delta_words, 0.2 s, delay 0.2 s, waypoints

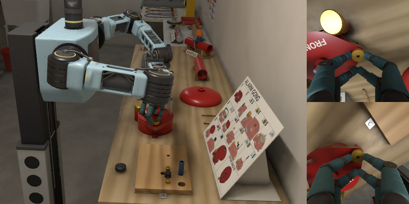R 19 655 1269, -1 100 0, -66 0 -75, 20, tips 18 -18 130, 19 18 131, -19 5 126, -19 -5 126. L 55 655 1433, 0 100 0, 34 0 94, 21, tips 18 19 130, 19 -18 131, -19 -5 126, -19 5 126. Base. Camera 733, 2 41 91, 100 -4 0

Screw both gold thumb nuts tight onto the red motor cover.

R right 14 away 5 cw 40 close 15t501527487i500460474m500475483r500525483 L left 8 near 10 cw 40 close 15t500478490i500535479m500519488r500482488 B500500500
